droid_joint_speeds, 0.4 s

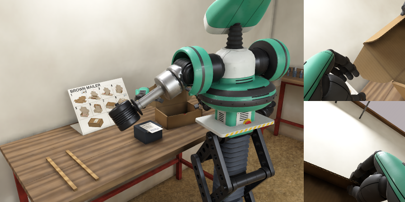R joints 8 13 -22 84 7 44 7, 547 -76 1081, 91 42 4, -5 1 100, 0, tips 14 38 124, 20 51 124, 3 51 126, -14 51 123, -27 52 109. L joints 1 63 -27 118 -33 -10 88, 494 191 1034, 63 -32 -71, -63 33 -70, 33, tips 15 -20 124, 21 -68 125, 4 -70 125, -13 -72 122, -28 -73 109. Torso joints 381. Base. Camera -859 766 1559, 86 -39 -34, -42 -91 -3

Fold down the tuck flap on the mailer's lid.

[0.00, 0.00, 0.00, 0.00, 0.00, 0.00, 0.00, 1.00, 0.000, 0.000, 0.000, 0.000, 0.000, 0.000, 0.000, 0.000, 0.000, 0.001, -0.002, -0.003, 0.000, 0.000, 0.000, 0.02, 0.00, -0.02, 0.00, 0.01, -0.01, -0.01, 0.66, 0.000, 0.000, 0.000, 0.000, -0.008, 0.000, -0.001, -0.003, 0.000, 0.000, 0.000, 0.000, 0.000, 0.000, 0.000, 0.000, 0.000, 0.000, 0.000]
